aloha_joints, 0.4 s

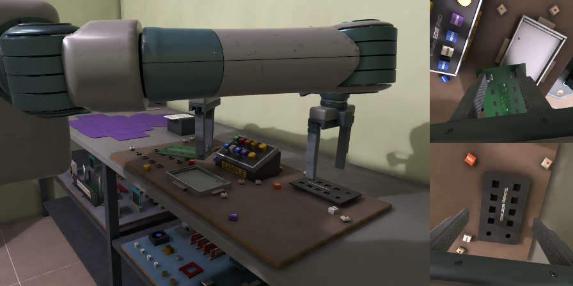R joints 95 34 -100 77 -85 84 -47, 718 -246 86, 1 0 -100, 100 0 1, 116. L joints 88 22 -87 110 89 -93 31, 532 37 101, 0 1 -100, -84 -54 -1, 54. Torso joints 661. Base. Camera -46 -742 397, 60 75 -28, 79 -61 3
[1.544, 0.387, -1.520, 1.920, 1.553, -1.622, 0.535, 0.42, 1.653, 0.586, -1.742, 1.350, -1.486, 1.458, -0.820, 0.91, 0.661, 0.000, 0.000, 0.000]

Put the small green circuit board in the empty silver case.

[1.549, 0.256, -1.535, 1.867, 1.550, -1.603, 0.102, 0.35, 1.659, 0.586, -1.740, 1.350, -1.482, 1.464, -0.820, 0.91, 0.656, 0.000, 0.000, 0.000]
